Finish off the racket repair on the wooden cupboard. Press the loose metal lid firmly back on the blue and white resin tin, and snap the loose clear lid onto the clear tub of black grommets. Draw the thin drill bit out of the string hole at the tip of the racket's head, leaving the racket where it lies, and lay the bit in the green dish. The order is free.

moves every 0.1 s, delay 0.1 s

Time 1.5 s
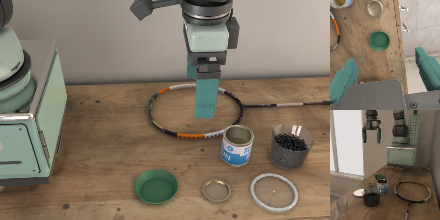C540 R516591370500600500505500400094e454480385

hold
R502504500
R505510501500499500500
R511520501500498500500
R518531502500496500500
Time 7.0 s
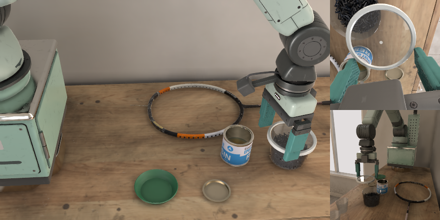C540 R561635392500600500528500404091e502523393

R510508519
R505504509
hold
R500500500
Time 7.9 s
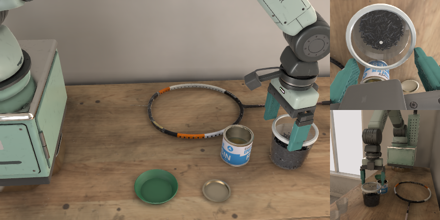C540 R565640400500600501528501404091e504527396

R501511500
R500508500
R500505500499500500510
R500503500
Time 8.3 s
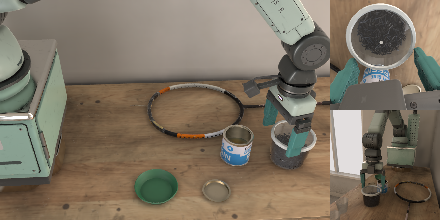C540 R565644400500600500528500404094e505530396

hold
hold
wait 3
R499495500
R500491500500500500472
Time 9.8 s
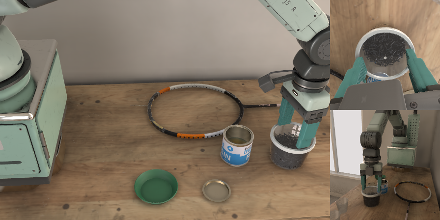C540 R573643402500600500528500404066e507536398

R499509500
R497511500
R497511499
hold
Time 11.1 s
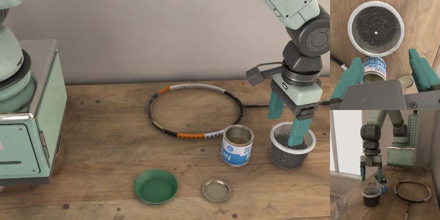C540 R560634395500600500528500404074e500520393

R457504476
R457511475
R460519477
R463526479
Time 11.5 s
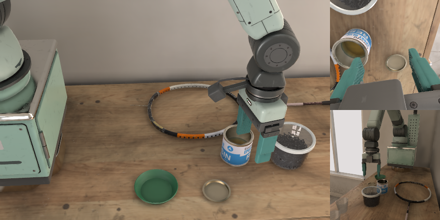C540 R542638384500600500528500404074e495513386

R469532482
R475534485
R483528490
R491518495
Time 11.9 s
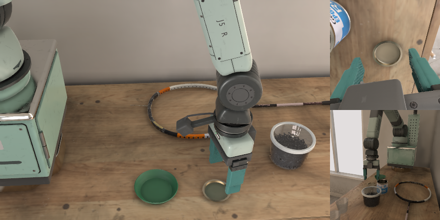C540 R531651378500600500527500404074e498517382

R495509498
hold
R500500500
hold
R500501500500500500497
R500504500500500500497
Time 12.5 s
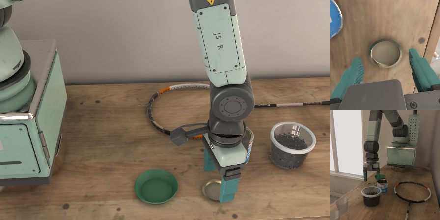C540 R530654377500600500527500404074e499520381

R499508500
R499510500
R500510500
R500508500
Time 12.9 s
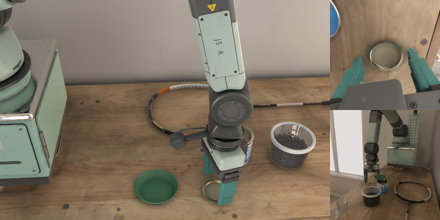C540 R529658377500600500527500404071e501523381

R500506500
hold
hold
R500500500500500500485
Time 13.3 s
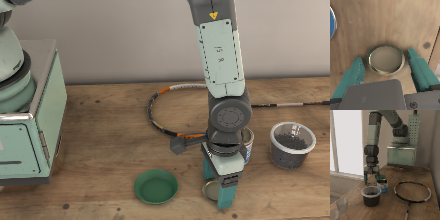C540 R529660377500600500527500404071e502524380

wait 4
R500500500500500500496
hold
hold
R501492502
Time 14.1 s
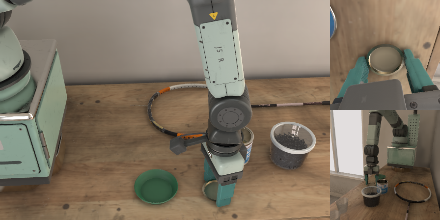C540 R529660377500600500527500404059e502524380

R503482506
R506470511
R509459517
R513458525
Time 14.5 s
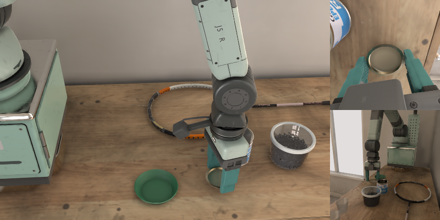C540 R532647382500600500528500404059e497515385

R517466532
R520477540
R521489541
R517497532
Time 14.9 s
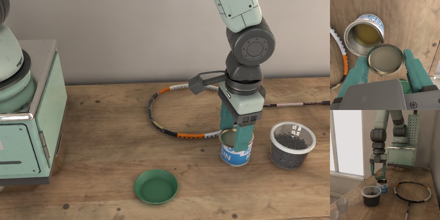C540 R540636398500600500527500404059e494510396

R511501521
R505502510
hold
R501500500
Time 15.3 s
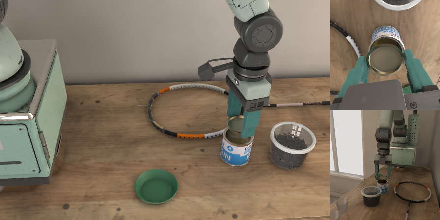C540 R543637404500600500528500404059e495512399

hold
R500501500
R499505499
R499510498
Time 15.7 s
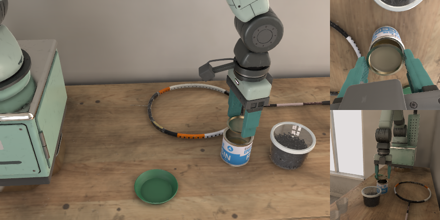C540 R543638404500600500528500404059e496513399

R499512498
R500511499
R500509499
R500506499500500500510
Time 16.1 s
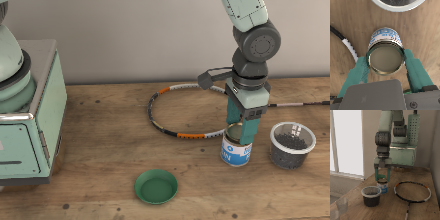C540 R543643403500600500528500404059e498516399

R500503500500500500507
hold
hold
hold
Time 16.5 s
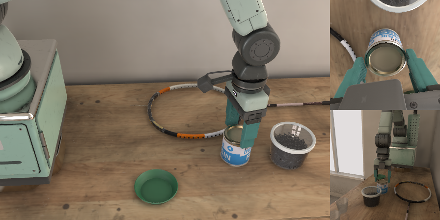C540 R543643403500600500528500404066e498517399

hold
R500496500
R500493500500500500474
R500495500
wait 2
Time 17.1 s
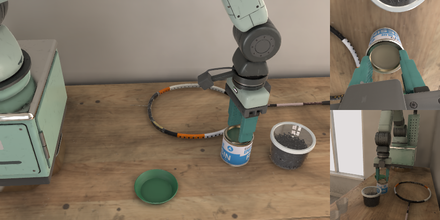C540 R543641403500600500528500404040e497515399

hold
R500502500
R499504500
R499505500
R499506500
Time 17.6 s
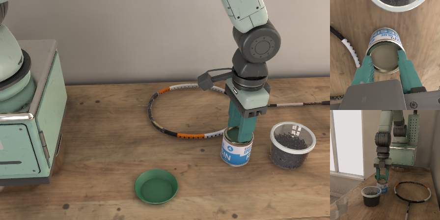C540 R543642403500600500528500404040e498516399

R499507500
R498509500
R498509500
R498509500
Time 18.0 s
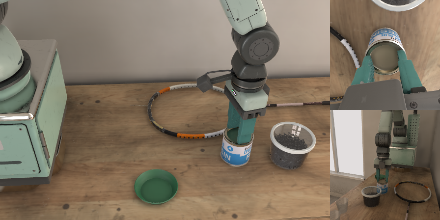C540 R543643403500600500528500404040e498516399

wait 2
R499503500
R500497501
R497491503
R492488508
R480490517500503500500
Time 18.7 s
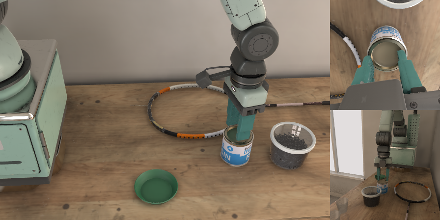C540 R541640405500600500528500404040e496513400

R469492527500505500500
R464498531500507500500
R462505533500508500500
R461509533500509500500
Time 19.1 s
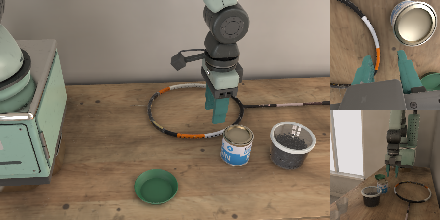C540 R526639418500600500518500402040e490508410

R461510533500508500500
R461510533500508500500
R462510533500508500500
R462511533500508500500
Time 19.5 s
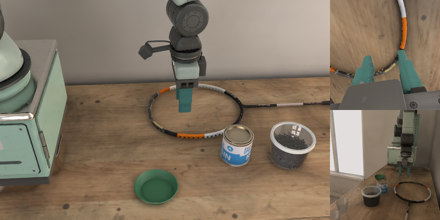C540 R509643432501600500505500400040e484507424

R462511533500508501500
R464511531500508501500
R466512529501508500500
R475512522
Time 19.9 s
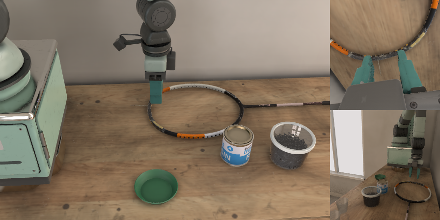C540 R493649446500600500492500400040e478510438

R486509512500501500500
R493505506
hold
hold
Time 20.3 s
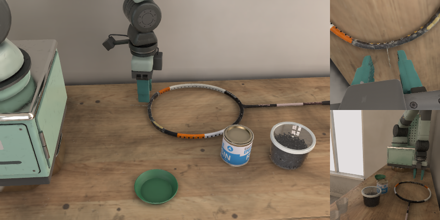C540 R489651449500600500491500400040e477512442

R500500500
R501501500500500500476
R505506498
R509511496500501500500
R508512496
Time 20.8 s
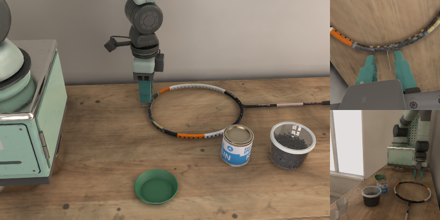C540 R491653449500600500491500400024e478513442

R506510498
R503508499
R501506500
R501504500
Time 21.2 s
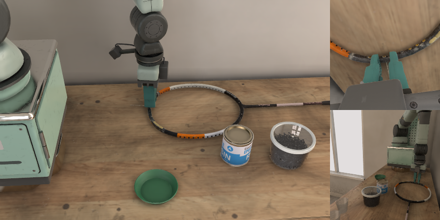C540 R493657448500600500491500400016e482518442

R500502500
hold
hold
hold
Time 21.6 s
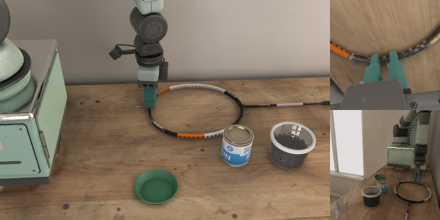C540 R493657448500600500491500400016e482518442

hold
R500500500
R499498500
R495497500500498500500
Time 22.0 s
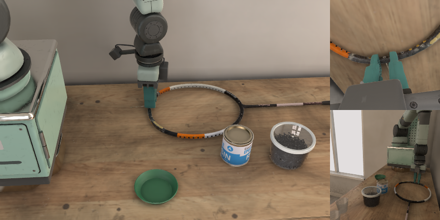C540 R493657448500600500491500400016e482518442

R489498500500496500500
R484500501500494500500
R482502501500493500500
R489506501
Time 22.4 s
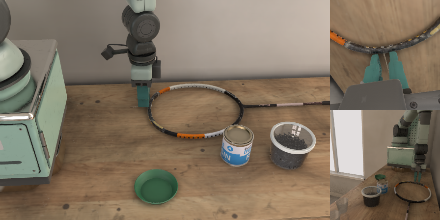C540 R486657448500600500499500400016e480517443

R496509500
R499508500
R500505500
hold
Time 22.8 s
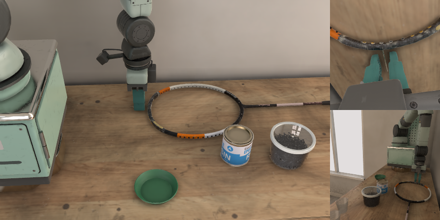C540 R485660448500600500500500400016e482520444

hold
R500500500500499500484
hold
hold
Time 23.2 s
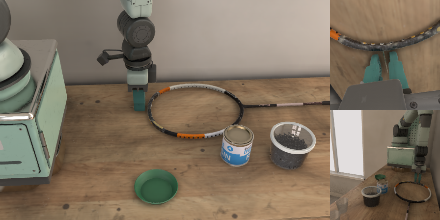C540 R485660448500600500501500400006e482520444

hold
hold
hold
R497500500
R493500500
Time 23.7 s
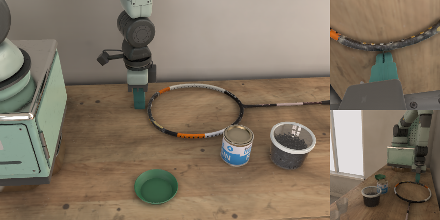C540 R485660448500600500500500400001e482520444

R492500500
R493500500
R495500500
hold
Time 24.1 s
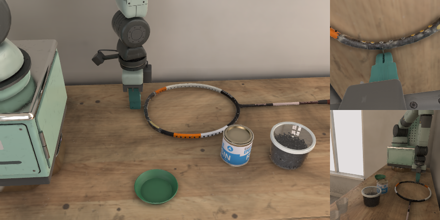C540 R482660448500600500501500400001e481520445

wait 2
R499500500
R497501500
R496501500
R495501500
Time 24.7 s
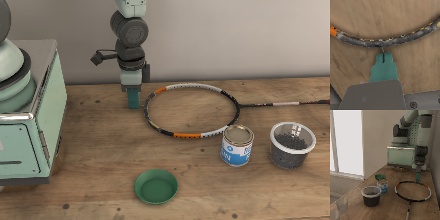C540 R481660448500600500501500400001e481520446

hold
hold
hold
R496498500
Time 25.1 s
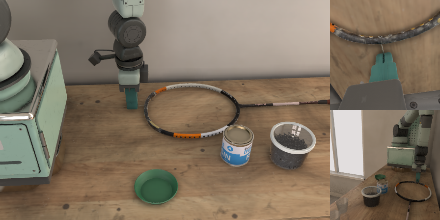C540 R480660448500600500501500400001e481520446

R494495499
R498488492
R503483482
R507486468
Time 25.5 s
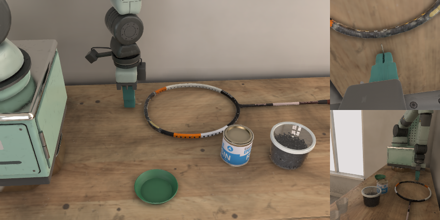C540 R479655444500600500501500400001e480515442

R511493458
R513497453
R513498451
R513499453
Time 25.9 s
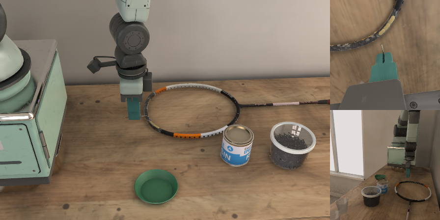C540 R485653425500600500501500400001e489513425

R514499452
R513498452
R513498451
R513498451
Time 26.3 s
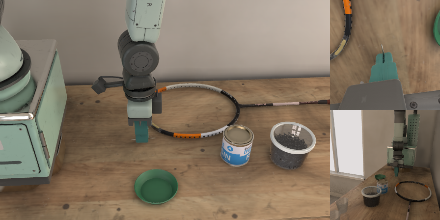C540 R490653403500600500501500400001e495512404

R513498453
R513498454
R512499458
R509499468
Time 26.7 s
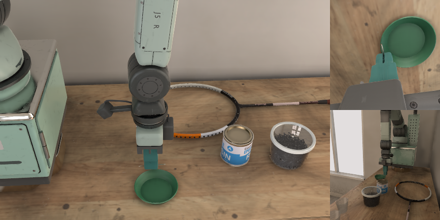C540 R496652383500600500501500400001e494511385

R505499480
R503500491
R501500498
hold
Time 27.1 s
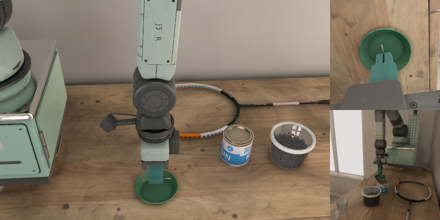C540 R497652378500600500501500400001e494511380

hold
R500506500
R500513500
R500515501
R500514501
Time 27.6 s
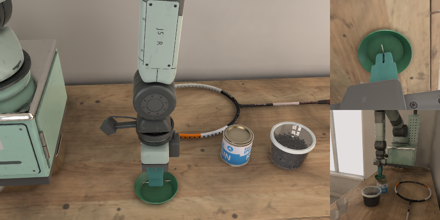C540 R497655378500600500501500400001e497516380

R501510500
R501506500
R500503500
hold
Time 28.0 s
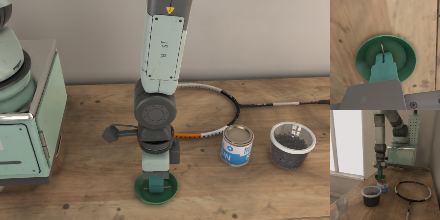C540 R498659378500600500501500400001e499519381

hold
R500500500500500500515
hold
hold
hold
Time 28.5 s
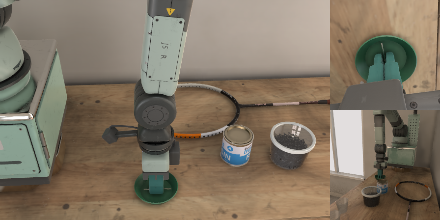C540 R498659378500600500501500400016e499519381

R500499500
R500494500
R500486500500500500540
R500474500500500500540
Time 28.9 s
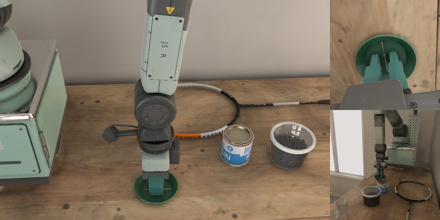C540 R498658378500600500501500400016e498518381

R500464500500500500540
R500459500
R500459500
R500470500
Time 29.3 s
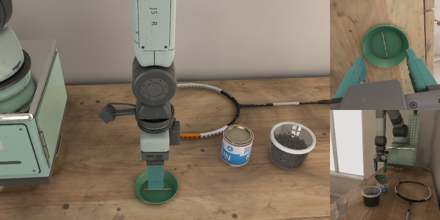C540 R498641378501600500501500400070e484500380

R500482500
R500492499
hold
hold
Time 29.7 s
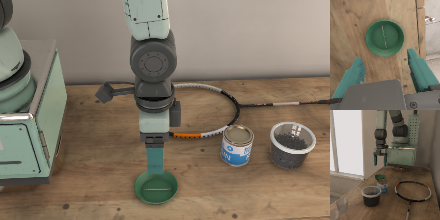C540 R498634378500600500501500400070e479496380

hold
hold
hold
hold
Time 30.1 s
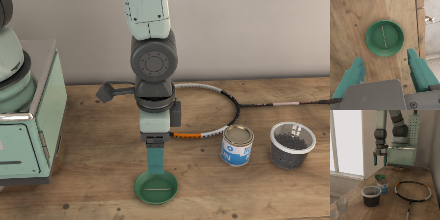C540 R498634378500600500501500400070e479496380

hold
hold
hold
hold
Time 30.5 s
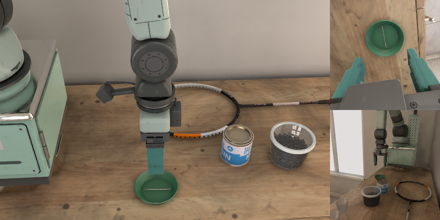C540 R498634378500600500501500400070e479496380

done
